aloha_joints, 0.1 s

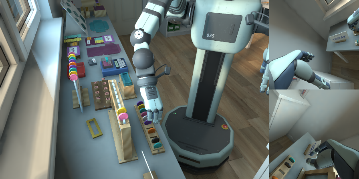R joints 128 -4 -11 79 -34 -11 -18, 637 -132 901, 4 3 -100, 81 59 5, 4, tips 13 26 104, 14 49 105, 5 36 62, -8 34 55. L joints 152 20 45 98 52 -18 -15, 546 137 1072, 0 0 -100, -100 0 0, 81, tips 13 10 103, 18 -89 104, 3 -89 105, -11 -90 102. Torso joints 646. Base. Camera 1090 1 1395, -72 -33 -62, -39 92 -3
[2.648, 0.348, 0.794, 1.707, 0.908, -0.322, -0.264, 1.00, 0.013, 0.010, 0.103, 0.018, -0.089, 0.104, 0.003, -0.089, 0.105, -0.011, -0.090, 0.102, 2.235, -0.066, -0.188, 1.373, -0.592, -0.201, -0.312, 0.05, 0.013, 0.026, 0.104, 0.014, 0.049, 0.105, 0.005, 0.036, 0.062, -0.008, 0.034, 0.055, 0.646, 0.000, 0.000, 0.000]

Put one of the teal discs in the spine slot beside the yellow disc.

[2.650, 0.349, 0.795, 1.710, 0.909, -0.321, -0.262, 1.00, 0.013, 0.010, 0.103, 0.018, -0.089, 0.104, 0.003, -0.089, 0.105, -0.011, -0.090, 0.102, 2.116, -0.084, -0.173, 1.355, -0.556, -0.102, -0.337, 0.02, 0.013, 0.030, 0.103, 0.014, 0.045, 0.104, 0.005, 0.036, 0.061, -0.008, 0.034, 0.054, 0.646, 0.000, 0.000, 0.000]
